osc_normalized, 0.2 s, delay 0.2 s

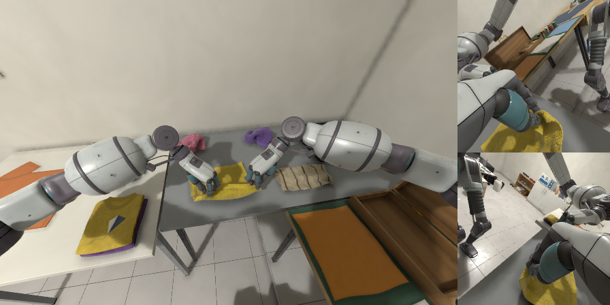R 563 -193 902, -5 13 -99, -30 94 14, 0, tips 21 50 152, 31 60 154, 6 61 153. L 564 7 901, -6 -13 -99, 50 86 -14, 0, tips 21 -45 154, 29 -66 155, 4 -63 155. Base. Head -10 42. Camera 213 -15 1414, 73 -13 -67, -17 -98 0

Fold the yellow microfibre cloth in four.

[0.082, 0.014, 0.020, 0.004, -0.004, 0.025, 1.00, 0.000, 0.000, 0.000, 0.000, 0.000, 0.000, 0.000, 0.000, 0.000, 0.057, 0.016, 0.012, 0.014, -0.003, 0.022, 1.00, 0.000, 0.000, 0.000, 0.000, 0.000, 0.000, 0.000, 0.000, 0.000, 0.000, 0.000, 0.000, 0.000, 0.000]
